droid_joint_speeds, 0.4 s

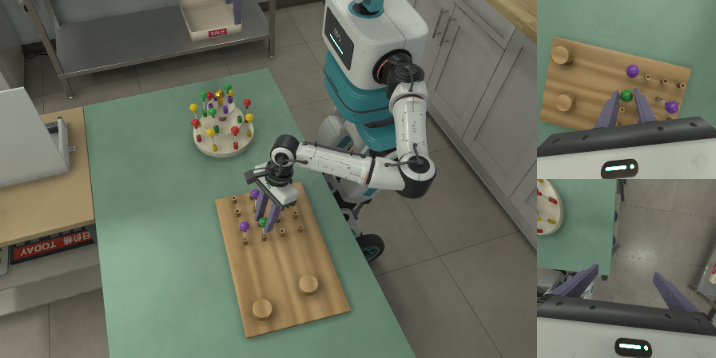R joints 113 79 -89 107 -78 112 -150, 370 -420 232, 0 0 -100, 0 -100 0, 128. L joints 84 70 -83 104 76 -83 54, 495 401 96, 24 9 -97, 34 -94 -1, 34. Torso joints 321. Base. Camera 676 1048 1148, -18 -59 -79, -96 29 0

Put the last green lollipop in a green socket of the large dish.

[0.00, 0.00, 0.00, 0.00, 0.00, 0.00, 0.00, 0.00, 0.03, 0.00, 0.03, -0.01, 0.05, -0.04, -0.02, 0.85, 0.000, 0.000, 0.000, 0.000]
